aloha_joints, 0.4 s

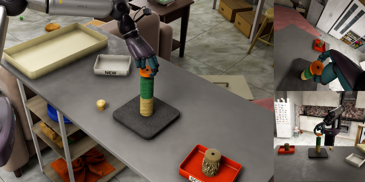R joints -54 50 -59 72 6 62 80, 645 122 234, 11 4 -99, 40 -92 0, 49, tips 15 15 124, 24 78 125, 6 78 125, -10 42 56, -22 42 51. Torso joints 657. Base. Camera 371 -842 889, 19 78 -60, 97 -24 0
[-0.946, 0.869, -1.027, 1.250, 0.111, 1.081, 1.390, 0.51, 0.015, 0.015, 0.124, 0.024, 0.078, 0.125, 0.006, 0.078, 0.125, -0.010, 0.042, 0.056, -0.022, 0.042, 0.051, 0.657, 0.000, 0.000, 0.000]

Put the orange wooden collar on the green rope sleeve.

[-0.947, 0.891, -1.016, 1.280, 0.119, 1.038, 1.404, 0.35, 0.016, 0.030, 0.122, 0.023, 0.070, 0.124, 0.006, 0.071, 0.123, -0.010, 0.042, 0.056, -0.021, 0.041, 0.052, 0.657, 0.000, 0.000, 0.000]
